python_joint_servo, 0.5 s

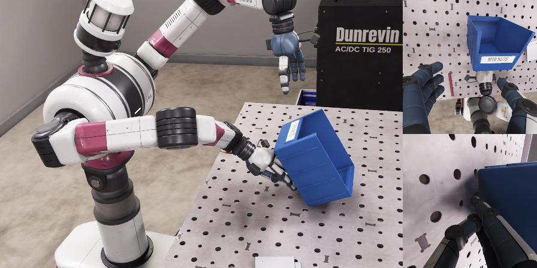R joints 108 -4 56 94 -135 -68 118, 620 79 27, 78 3 -62, 62 3 78, 0, tips 0 23 137, 23 9 156, 0 31 157, -23 9 156. L joints 143 27 55 76 -48 -81 126, 606 178 317, 16 -12 -98, -3 -99 12, 92, tips 0 57 146, 23 -53 147, 0 -53 147, -23 -53 147. Torso joints 208. Camera 869 -1069 914, -35 78 -51, 93 36 -10
right.servo_j([1.890, -0.072, 0.973, 1.647, -2.360, -1.179, 2.059])
right.gripper.move(0.000)
right.move_thumb(0.000, 0.023, 0.137)
right.move_index(0.023, 0.009, 0.156)
right.move_middle(0.000, 0.031, 0.157)
right.move_ring(-0.023, 0.009, 0.156)
left.servo_j([2.488, 0.478, 0.961, 1.329, -0.845, -1.415, 2.194])
left.gripper.move(0.092)
left.move_thumb(0.000, 0.057, 0.146)
left.move_index(0.023, -0.053, 0.147)
left.move_middle(0.000, -0.053, 0.147)
left.move_ring(-0.023, -0.053, 0.147)
torso.move(0.208)

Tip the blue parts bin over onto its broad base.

right.servo_j([1.919, -0.072, 1.025, 1.895, -2.318, -1.342, 2.185])
right.move_thumb(0.000, 0.032, 0.128)
right.move_index(0.023, 0.009, 0.155)
right.move_middle(0.000, 0.015, 0.155)
right.move_ring(-0.023, 0.009, 0.155)
left.servo_j([2.358, 0.438, 0.950, 1.196, -0.883, -1.367, 2.112])
left.gripper.move(0.089)
left.move_thumb(0.000, 0.054, 0.145)
torso.move(0.209)
